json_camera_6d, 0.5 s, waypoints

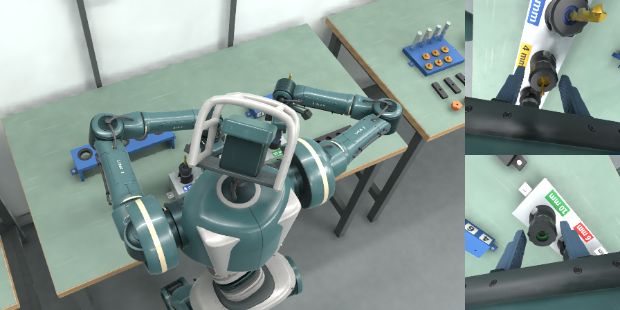R 144 -74 1725, -6 56 82, -7 82 -57, 52. L -75 11 1650, -6 56 82, -54 -71 45, 52. Base. Camera 2307, 6 -57 -82
{"right": {"position": [0.144, -0.074, 1.725], "rotation": [0.996, 0.094, 0.006, -0.073, 0.820, -0.568], "gripper": 0.052}, "left": {"position": [-0.075, 0.011, 1.650], "rotation": [-0.839, 0.419, -0.347, -0.540, -0.712, 0.448], "gripper": 0.052}, "base": [0.000, 0.000, 0.000]}

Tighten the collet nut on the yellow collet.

{"right": {"position": [0.144, -0.074, 1.725], "rotation": [0.761, -0.508, 0.403, 0.646, 0.650, -0.401], "gripper": 0.052}, "left": {"position": [-0.074, 0.011, 1.650], "rotation": [-0.175, 0.806, -0.566, -0.983, -0.178, 0.050], "gripper": 0.052}, "base": [0.000, 0.000, 0.000]}
